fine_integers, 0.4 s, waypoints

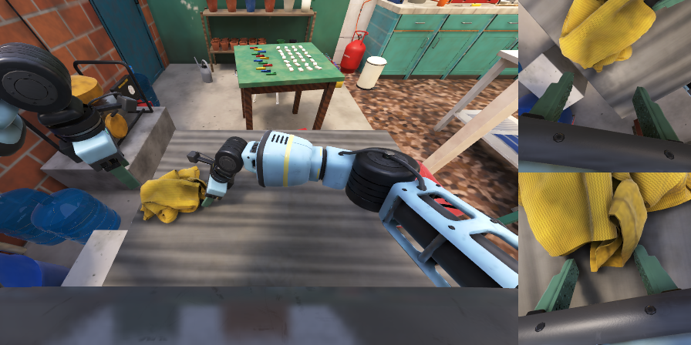R 488 169 20, -1 50 -87, 100 1 0, 65. L 440 306 193, 0 0 -100, -76 -65 0, 70. Base. Head 0 52. Camera 194 0 508, 61 0 -79, 0 -100 0
48812,16850,1963,-19114,-19369,-5130,6548,43967,30622,19334,28560,-13062,27,7048,0,0,0,14,9091

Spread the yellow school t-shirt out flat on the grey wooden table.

49107,17423,1856,-19122,-19423,-5221,4048,43974,30615,19337,28562,-13060,29,7048,-4,-17,0,5,9090
